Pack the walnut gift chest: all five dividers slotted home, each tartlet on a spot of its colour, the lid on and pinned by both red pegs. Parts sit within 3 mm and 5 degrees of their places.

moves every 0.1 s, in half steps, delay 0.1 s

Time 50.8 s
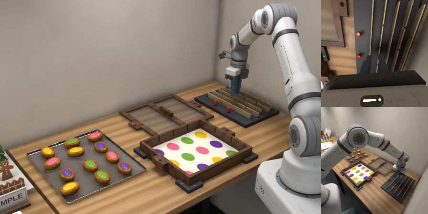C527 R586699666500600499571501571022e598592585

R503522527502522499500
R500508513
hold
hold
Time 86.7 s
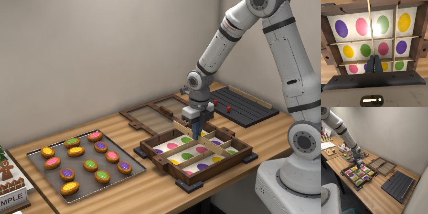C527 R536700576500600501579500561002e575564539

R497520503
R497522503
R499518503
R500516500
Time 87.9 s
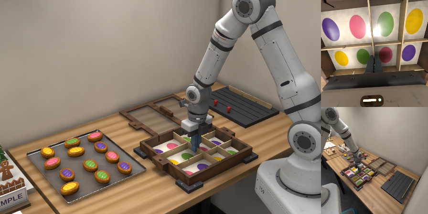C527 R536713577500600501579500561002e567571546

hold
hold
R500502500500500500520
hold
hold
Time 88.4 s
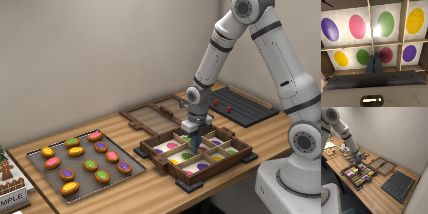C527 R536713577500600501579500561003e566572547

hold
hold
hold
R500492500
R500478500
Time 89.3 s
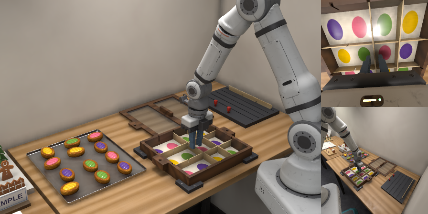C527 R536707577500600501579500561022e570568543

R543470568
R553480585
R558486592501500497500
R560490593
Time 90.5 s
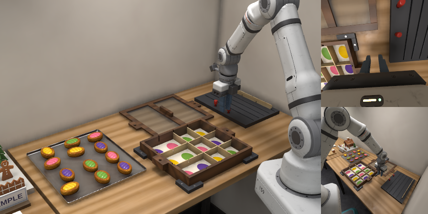C527 R571698631501600502580498560022e590574566

R559504596503500497500
R560504593
R560504593
R558506594
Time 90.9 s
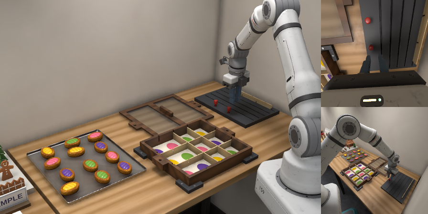C527 R585699651503600503580496560022e596583577

R558508594
R560510593504500499500
R556512588
R550512578501502497500
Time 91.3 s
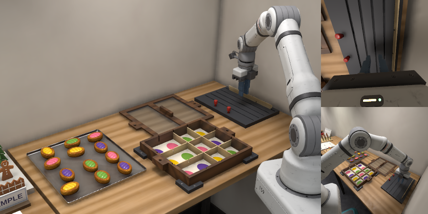C527 R598701672504600503580495560022e602596589

R538512559501502497500
R524510538
R511506519
hold
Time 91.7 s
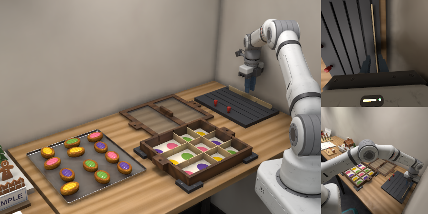C527 R607704685505600504580494560022e606610597

R501500502
R500500500
hold
R500508500
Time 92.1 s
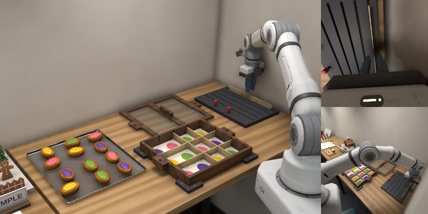C527 R607704686505600504580494560022e607611597

R498520501
R498530501
R500532500
R500526500
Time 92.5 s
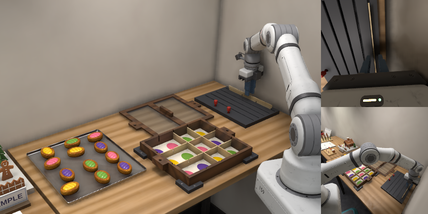C527 R607709686505600504580494560022e606613598

R500522500
R500514500
R500506500
hold
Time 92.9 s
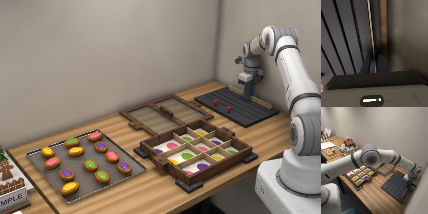C527 R607713686505600504580494560022e606615599

R500500500500498500478
hold
hold
hold
hold
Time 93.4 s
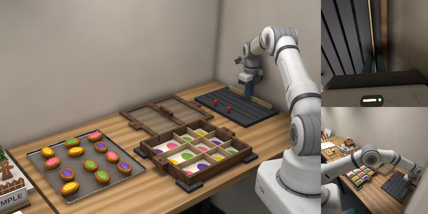C527 R607713686505600504580494560010e606615599

hold
R500498500
R500488500
R500478500
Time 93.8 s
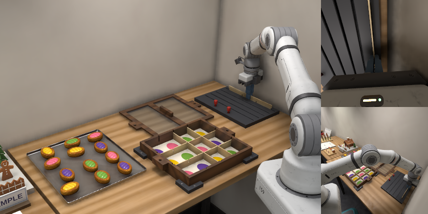C527 R607713686505600504580494560002e606615599

R500468500
R500462500
R500456500
R496452495
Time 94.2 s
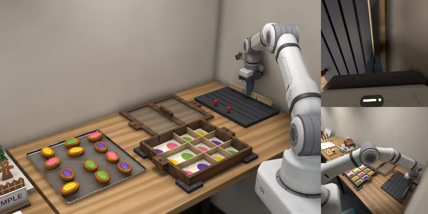C527 R607707686505600504580494560002e607612598

R482458472
R463468447
R449478427
R443484416498500501500
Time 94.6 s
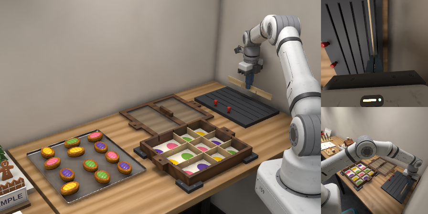C527 R603698680505600505580493560002e605602592

R440490413
R440492413
R440494413499500503500
R440496413
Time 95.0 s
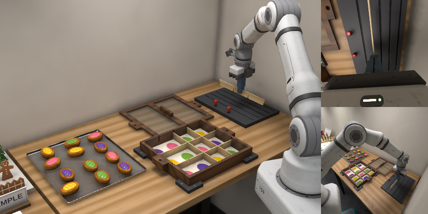C527 R590695662505600504580494560002e598587581

R440498413
R441498415498500501500
R441498415496500501500
R440498413
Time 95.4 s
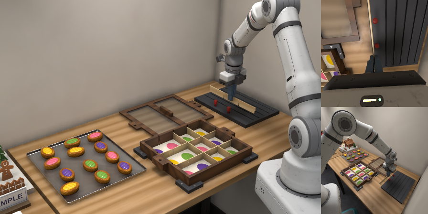C527 R577695643504600504580495560002e593577571

R440498413
R440500413
R440502413499500503500
R440502413
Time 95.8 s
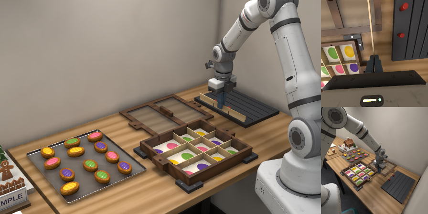C527 R563695624503600503580496560002e587571560

R440500413
R441502415498500501500
R441504415
R441504415497498503500
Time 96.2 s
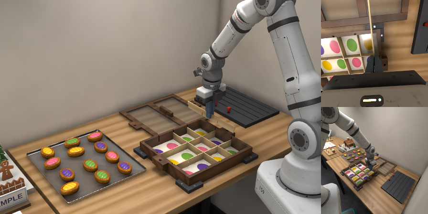C527 R550695605502600503580497560002e582567551

R440504413
R440506413
R440508413
R441510415
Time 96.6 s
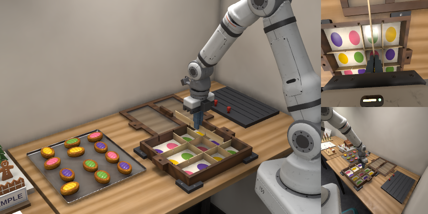C527 R537696586501600502579498561002e576565542

R445510422499500503500
R453512432
R466510452
R480508473498500501500
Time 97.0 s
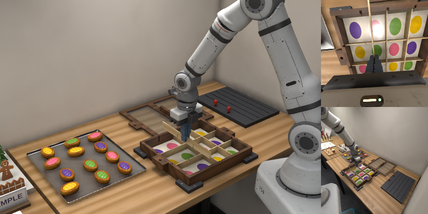C527 R525699569500600502579499561002e569565535

R492504488
hold
hold
hold
